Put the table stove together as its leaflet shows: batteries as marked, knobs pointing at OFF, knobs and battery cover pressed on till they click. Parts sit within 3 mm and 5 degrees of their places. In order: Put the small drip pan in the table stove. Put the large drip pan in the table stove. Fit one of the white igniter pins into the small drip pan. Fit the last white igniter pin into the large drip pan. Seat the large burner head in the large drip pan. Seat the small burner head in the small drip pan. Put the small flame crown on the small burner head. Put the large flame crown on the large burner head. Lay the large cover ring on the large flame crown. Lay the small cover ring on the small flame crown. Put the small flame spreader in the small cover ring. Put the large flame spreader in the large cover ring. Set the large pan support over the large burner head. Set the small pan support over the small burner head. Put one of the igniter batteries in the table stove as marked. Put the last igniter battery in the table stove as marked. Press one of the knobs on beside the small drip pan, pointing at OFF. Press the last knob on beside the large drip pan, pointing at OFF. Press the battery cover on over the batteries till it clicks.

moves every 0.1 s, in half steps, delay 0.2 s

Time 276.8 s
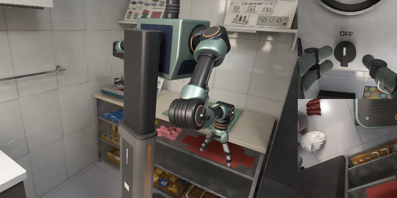C521 R585647457500600500442500582126t500425646i512574647m488574647e534570400 L473637683497600505581505442042t500530646i512471647m488471647e452548611

L594508428497550498500
L597512427498552499500
L598512426498552499500
L595514429498550499500
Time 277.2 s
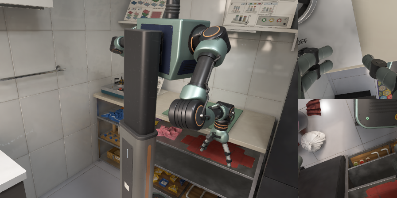C521 R586647457500600500442500582126t500425646i512574647m488574647e534570400 L491637670499600504559504419042t500530646i512471647m488471647e448541611

L597514427498552499500
L597514427498552499500
L595514429497552500500
L595514429499550502500
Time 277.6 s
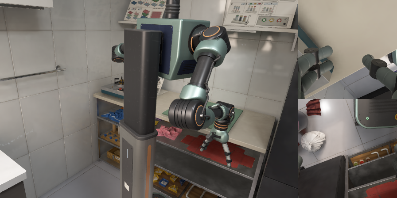C521 R586647457500600500442500582126t500425646i512574647m488574647e534570400 L510640655501600503525503403042t500530646i512471647m488471647e451555606

L597514427499550502500
L597516427500552500500
L595516429498552499500
L597514427497552500500
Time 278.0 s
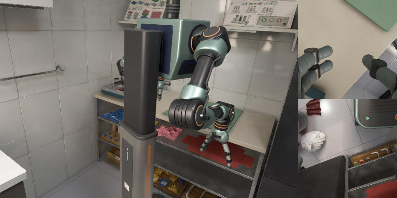C521 R586647457500600500442500582126t500425646i512574647m488574647e534570400 L530643640501600502489502401042t500530646i512471647m488471647e462575596

L597514427499552502500
L597516427499552502500
L594516428500550500500
L595514429500550500500
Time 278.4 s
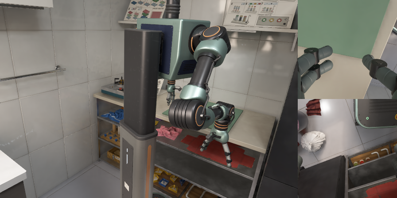C521 R586647457500600500442500582126t500425646i512574647m488574647e533570400 L547646628501600500458501409042t500530646i512471647m488471647e481590582

L591514431502550501500
L581512438500546503500
L561510451500534500500
L541506468500522500500
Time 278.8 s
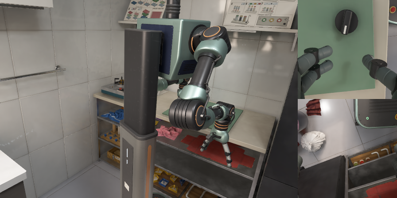C521 R586647457500600500442500582126t500425646i512574647m488574647e533570400 L567650613501600500429500430042t500530646i512471647m488471647e502596567

L516502485500510500500
hold
hold
hold
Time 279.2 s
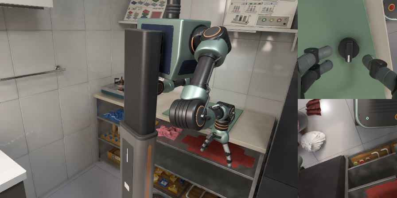C521 R586647457500600500442500582126t500425646i512574647m488574647e534570400 L577651606500600500417500444042t500530646i512471647m488471647e512595560

hold
hold
L499500502
hold
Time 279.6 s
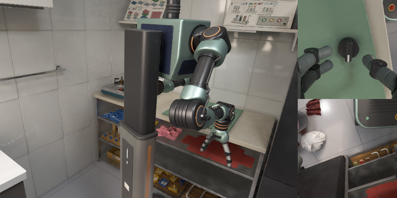C521 R586647457500600500442500582126t500425646i512574647m488574647e534570400 L577651606500600500417500444042t500530646i512471647m488471647e512595560

hold
L497498500
hold
Lt500499500i500501500m500501500
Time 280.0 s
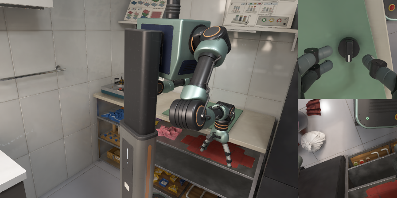C521 R586647457500600500442500582126t500425646i512574647m488574647e534570400 L577651606500600500417500444042t500530646i512471647m488471647e512595560

L497506498t500495500i500505500m500505500
L495516496
L496524495t500495500i500505500m500505500
L498524496t500495500i500505500m500505500
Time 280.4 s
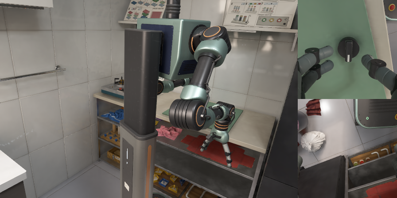C521 R586647457500600500442500582126t500425646i512574647m488574647e534570400 L576652606500600500417500444037t500528646i512473647m488474647e512595560

L498520499t500495500i500505500m500505500
L498514499t500495500i500505500m500505500
L497508500t500495500i500505500m500505500
Lt500495500i500505500m500505500
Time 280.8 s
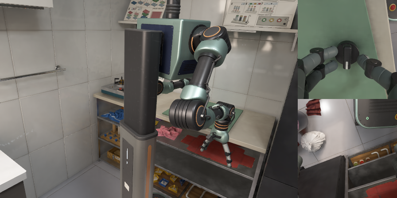C521 R586647457500600500442500582126t500425646i512574647m488574647e534570400 L576657605500600500417500444026t500522646i512479647m488479647e511596560

Lt500495500i500505500m500505500
L500498500t500495500i500505500m500505500
Lt500495500i500505500m500505500
Lt500495500i500506500m500505500
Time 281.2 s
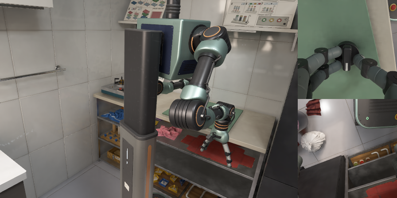C521 R586647457500600500442500582126t500425646i512574647m488574647e534570400 L576658605500600500417500444014t500516646i512485647m488485647e511596560

Lt500499500i500503500m500505500
Lt500494497i500504498m500504498
Lt500486493i500510495m500510495
Lt500478489i500515493m500515493
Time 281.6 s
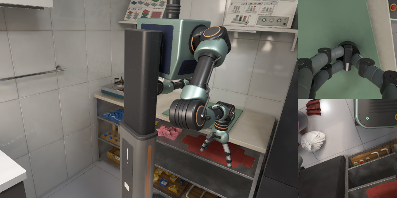C521 R586647457500600500442500582126t500425646i512574647m488574647e534570400 L576658605500600500417500444009t500514646i512488648m488488647e511596560

Lt500479489i500516493m500515493
Li500516493m500516493
hold
L497490500
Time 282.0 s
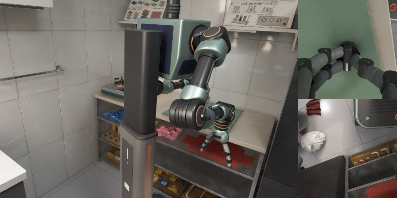C521 R586647457500600500442500582126t500425646i512574647m488574647e534570400 L576658605500600500417500444006t500512645i512488646m488489646e511596560

L499474502501504498500
L503454510501516498500
L508438519501530498500
L513430530501544498500
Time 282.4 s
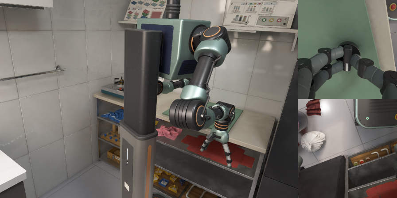C521 R586647457500600500442500582126t500425646i512574647m488574647e534570400 L576655606501600500416501446006t500512645i512488646m488489646e511596560

L515426536502554497500
L517428538501556496500
L515434536500554497500
L513444530500544497500
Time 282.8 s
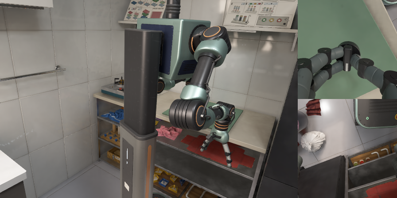C521 R586647457500600500442500582126t500425646i512574647m488574647e534570400 L579641612503600501403503475006t500512645i512488646m488489646e513594565

L509458522500532497500
L504476511500518497500
L500490503500508500500
hold
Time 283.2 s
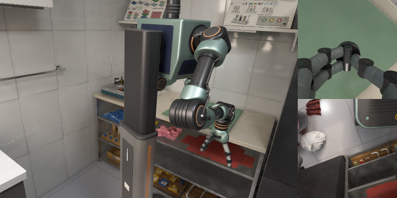C521 R586647457500600500442500582126t500425646i512574647m488574647e534570400 L582631617505600500400505503006t500512645i512488646m488489646e516592572

hold
hold
B500503502
B500509506
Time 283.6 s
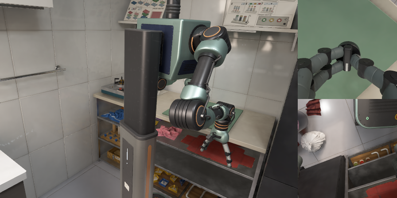C521 R586647457500600500442500582126t500425646i512574647m488574647e534570400 L582630618504600500400504505006t500512645i512488646m488489646e517591573

B499519513
B498529520
B498539526
B497547532
